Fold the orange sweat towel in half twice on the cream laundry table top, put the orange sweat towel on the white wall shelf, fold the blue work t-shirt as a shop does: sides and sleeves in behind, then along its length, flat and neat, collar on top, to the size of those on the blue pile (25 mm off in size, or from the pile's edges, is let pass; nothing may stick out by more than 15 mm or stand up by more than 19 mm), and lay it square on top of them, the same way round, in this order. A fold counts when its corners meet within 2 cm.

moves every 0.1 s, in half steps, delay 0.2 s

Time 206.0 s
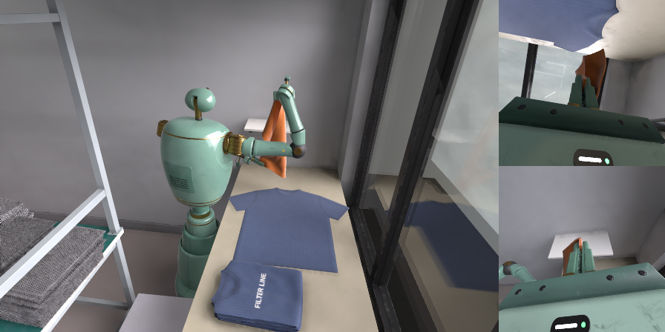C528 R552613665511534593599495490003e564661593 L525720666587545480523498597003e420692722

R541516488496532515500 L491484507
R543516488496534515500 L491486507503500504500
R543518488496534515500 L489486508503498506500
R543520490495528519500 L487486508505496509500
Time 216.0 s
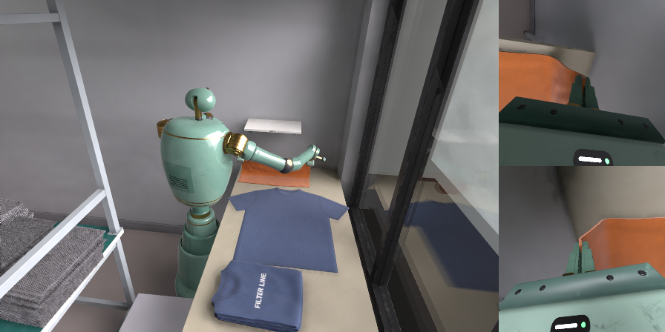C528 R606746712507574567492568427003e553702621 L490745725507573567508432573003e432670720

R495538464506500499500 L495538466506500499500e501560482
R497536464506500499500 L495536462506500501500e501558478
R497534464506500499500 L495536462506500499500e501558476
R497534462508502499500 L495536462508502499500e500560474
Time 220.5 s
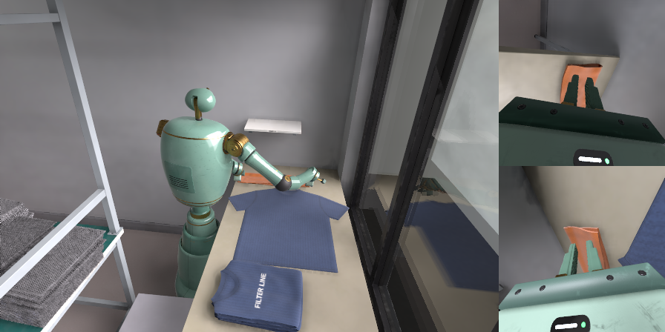C528 R602758681511567574480574436018e548707589 L485759694507573568508432573019e429704705

R499480506495528523500 L481484509468500505500
R499486506495528523500 L477488511468498503504
R499492508495526523500 L476492514472496500500
R499496510495526523505 L472498518477494497503
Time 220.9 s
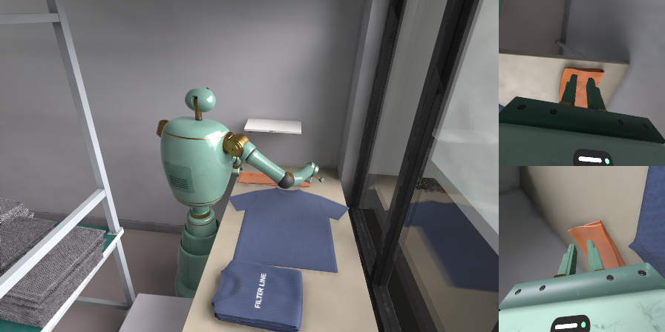C528 R602754682514571569452566441021e551702588 L481755697505588547509453588023e421702714

R500498512495528523500 L467502523483492494500
R498500514495528523500 L462502528487490494500
R498502516495526523500 L456502531487488494500
R499504518497526523505 L450502534487486492504
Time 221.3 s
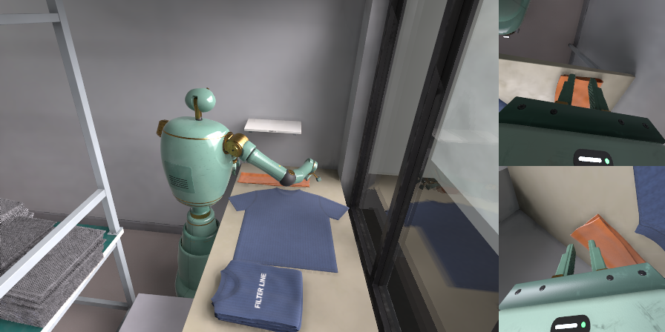C528 R603754685515576564433555450026e553701592 L474755701506593536503463593026e410703721

R499504520497528523500 L447504536489486492500
R499502520495528523500 L443504537489488494503
R497502519495526523500 L440504533487488494500
R498504516495526523503 L440504531487488492500
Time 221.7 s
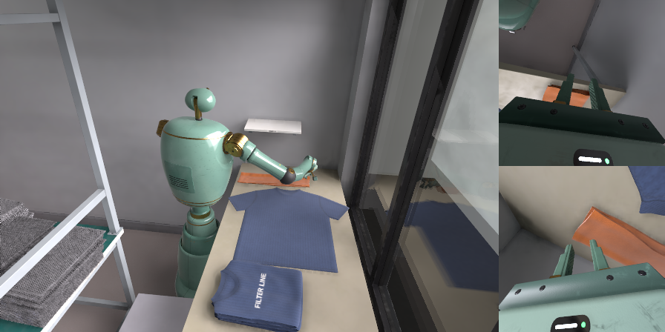C528 R602755689514580559416541464031e553702598 L463756709508596528492473596033e394703727

R496506517495526523500 L438506529490484485500
R496506517495526521500 L437510527493478481503
R496510515497524521500 L433514526495474479500
R496514515497524521503 L431518526495474477500
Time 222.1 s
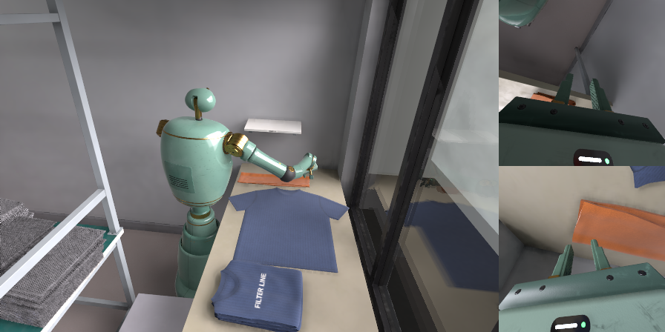C528 R602757693511584553405525481034e554702605 L450758715515596522477482596036e373704728

R494516515497524519500 L427522527495474477500
R494518513495524519500 L425524525495474477503
R494518511497522519500 L428522521495476479500
R495516509498518514500 L436520517495480482500
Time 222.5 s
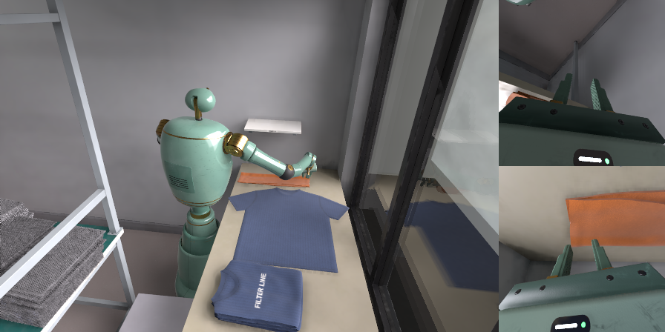C528 R601760696508587549400510499037e553703612 L434762721528594522456492589039e348702722

R495512507497514510500 L450518515498484486500
R497508507497510508500 L465512509499488490500
L480506505
hold
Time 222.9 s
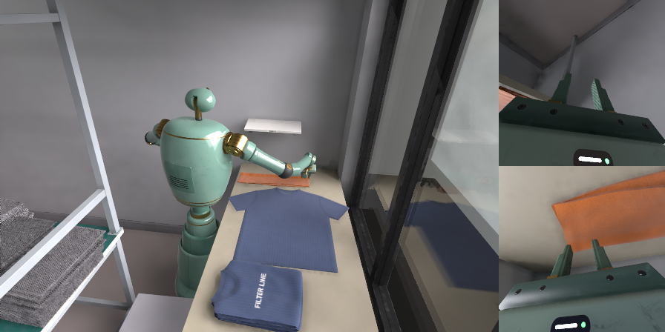C528 R600764698505588546401500510037e552704617 L422766725535591524444500583039e334697716

hold
hold
R502504498
R502510498
R502512500
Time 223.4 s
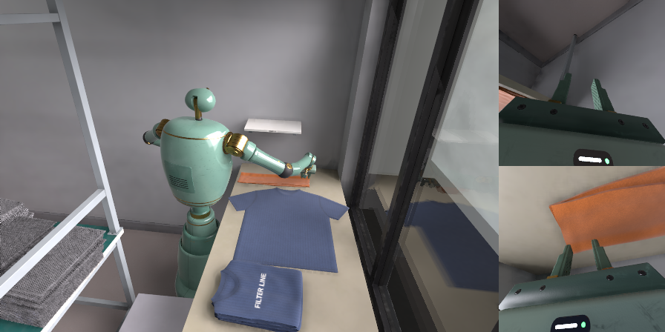C528 R600764698505588546401500510037e552704617 L422766725535591524444500583039e333696715

R502512500
R502512500
R502512500
R502510500
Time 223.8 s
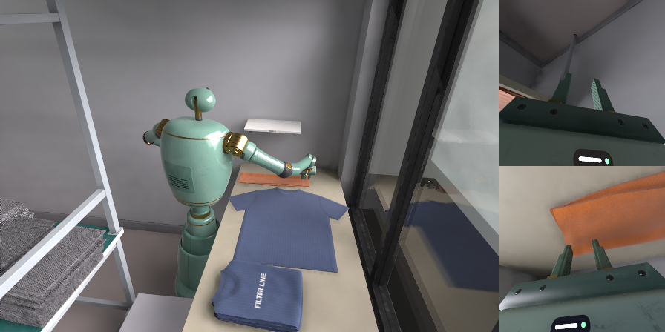C528 R600766698505588546401500510037e551705619 L422766725535591524444500583039e333696715

R502510498
R502506500
R500502500
hold
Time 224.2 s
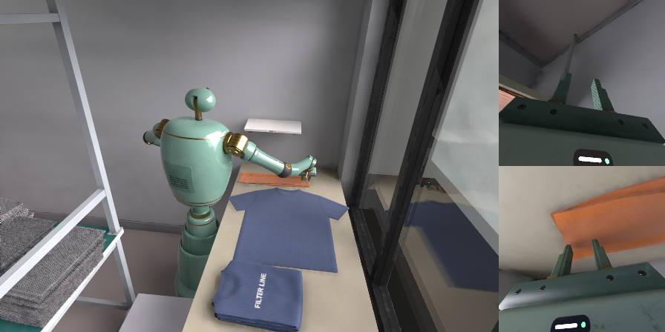C528 R601769698505588546400500510037e551705620 L422766725535591524444500583039e333696715

hold
hold
R500502498
R500506498
R500506500
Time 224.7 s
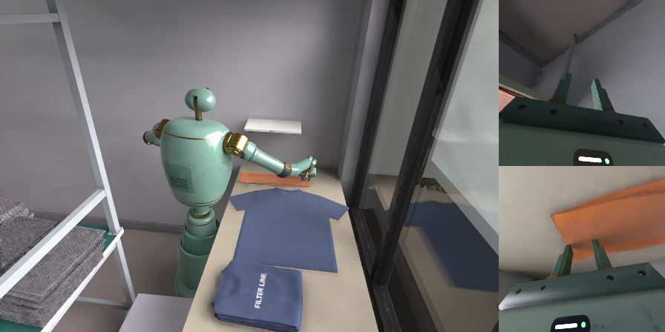C528 R601769698505588546401500510037e551705620 L422766725535591524444500583039e333696715

R500506500
R500506500
hold
R500504500
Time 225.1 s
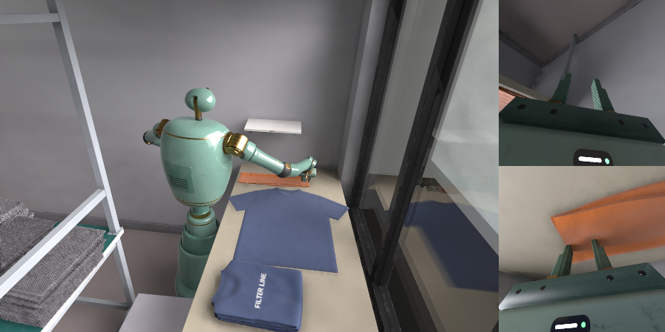C528 R601770698505588546401500510037e550705621 L422766725535591524444500583039e333696715

hold
R500506500
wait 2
R500506500500502500496
R498506500
R496506499500500500495
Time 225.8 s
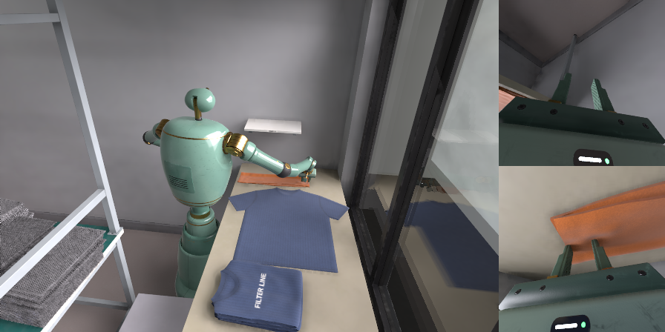C528 R601771698505588547401500511033e550706621 L422766725535591524444500583039e333696715

hold
R494506499498500500495
hold
R494506499500500502494
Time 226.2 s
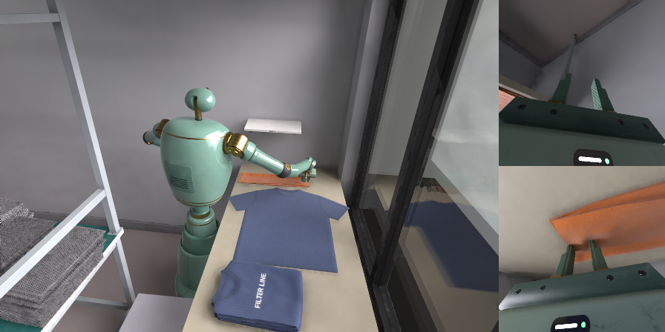C528 R600770698506588547401500511024e550706620 L422766725535591524444500583039e333696715

R492506499
R494506499498498500495
R494506501
R494506501498500500496
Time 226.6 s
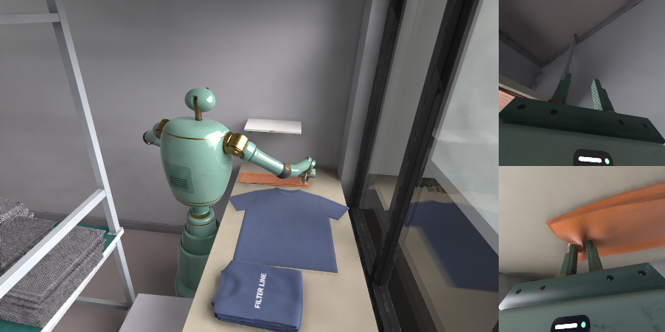C528 R600770698505588547401500511014e550706619 L422766725535591524444500583039e333696715

R492506501
R494506499500500502497
R494506499
R494506499
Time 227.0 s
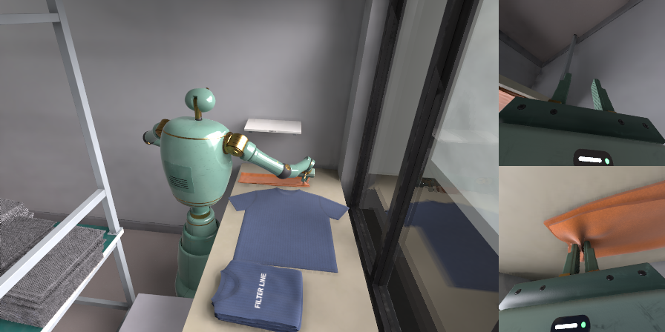C528 R599770698505588547401500511006e550706619 L422766725535591524444500583039e333696715

R494506499
R492506499
hold
hold
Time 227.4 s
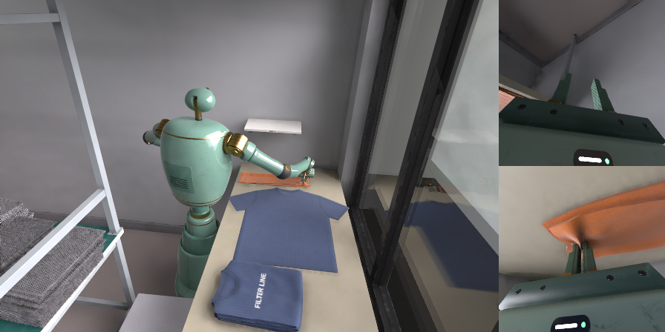C528 R598771698505588547401500511006e550707618 L422766725535591524444500583039e333696715

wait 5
R498504500
R496498499
R494490499
R494484499
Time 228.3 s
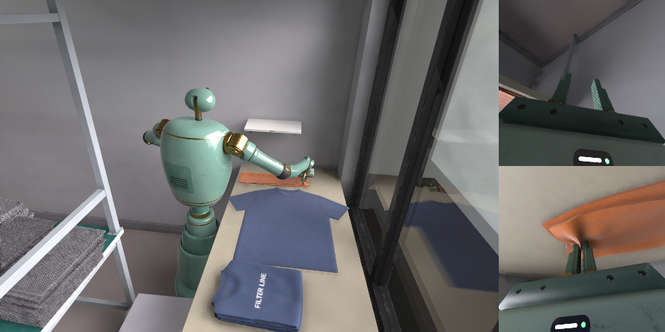C528 R597770698505588547401500511005e550707617 L422766725535591524444500583039e333696715

R496476499498498500495
R496474501
R496474501
R496478501
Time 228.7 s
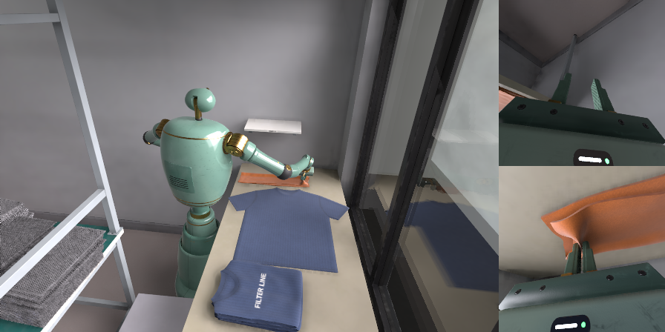C528 R596766698504589546400500510005e551705616 L422766725535591524444500583039e333696715

R496484499
R498488498
hold
hold
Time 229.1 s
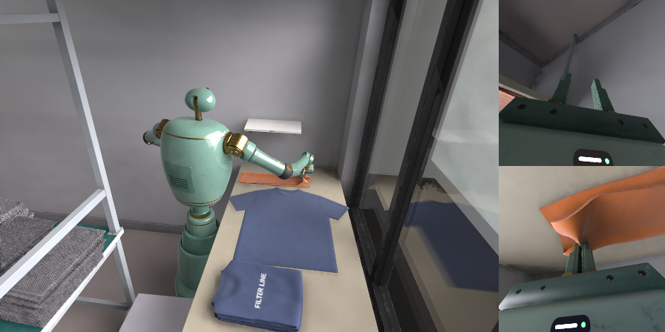C528 R596762698504589546400500510004e552704614 L422766725535591524444500583039e333696715

hold
R500502500
R502506500
R502510500
R504514499502502498500
